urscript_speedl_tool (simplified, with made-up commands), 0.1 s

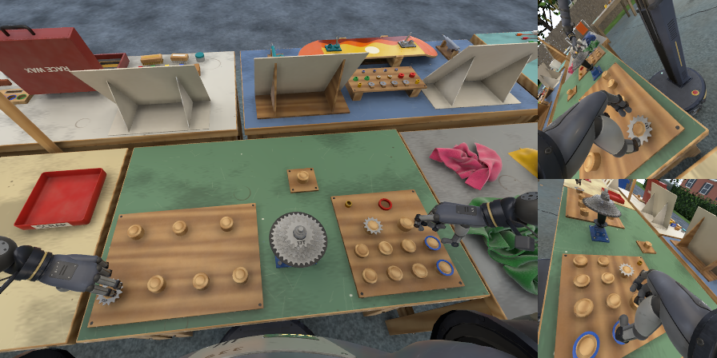R 449 644 255, -16 97 -18, -84 -4 54, 30, tips 16 15 107, 16 78 108, 6 44 74, -10 40 67, -22 39 60. L -419 652 122, 4 100 0, -100 4 8, 51, tips 15 -14 124, 24 -80 126, 7 -80 125, -9 -40 66, -21 -39 59. Base. Head -5 55. Camera 719, 0 82 57, 100 0 0

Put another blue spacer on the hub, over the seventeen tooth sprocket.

right: speedl(in_tool([-0.079, -0.081, 0.054, -0.05, 0.06, 0.06]), a=5)
right: rq_move(174)
right: set_thumb([0.000, 0.000, 0.000])
right: set_index([0.000, 0.000, 0.000])
right: set_middle([0.000, 0.000, 0.000])
right: set_ring([0.000, 0.000, 0.000])
right: set_little([0.000, 0.000, 0.000])
left: speedl(in_tool([0.000, 0.000, 0.000, 0.00, 0.00, 0.00]), a=5)
left: rq_move(120)
left: set_thumb([0.000, 0.000, 0.000])
left: set_index([0.000, 0.000, 0.000])
left: set_middle([0.000, 0.000, 0.000])
left: set_ring([0.000, 0.000, 0.000])
left: set_little([0.000, 0.000, 0.000])
set_base([0.000, 0.000, 0.00])
set_head([0.00, 0.00])
